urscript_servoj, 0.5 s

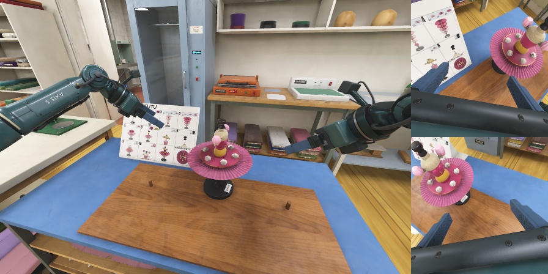R joints 106 49 -92 104 -86 53 13, 547 -113 302, 50 50 -71, 71 -71 0, 110. L joints 92 67 -74 79 -68 69 -32, 579 364 302, 51 -50 -70, -69 -72 1, 110. Torso joints 393. Base. Camera 116 28 527, 83 27 -49, 30 -95 0
servoj([1.8566, 0.8589, -1.6132, 1.8154, -1.5045, 0.9269, 0.2245]) # right
rq_move(0) # right
servoj([1.6098, 1.1677, -1.2966, 1.3812, -1.1952, 1.2022, -0.5646]) # left
rq_move(0) # left
set_torso([0.393])
set_base([0.000, 0.000, 0.0000])

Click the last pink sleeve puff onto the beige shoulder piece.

halt
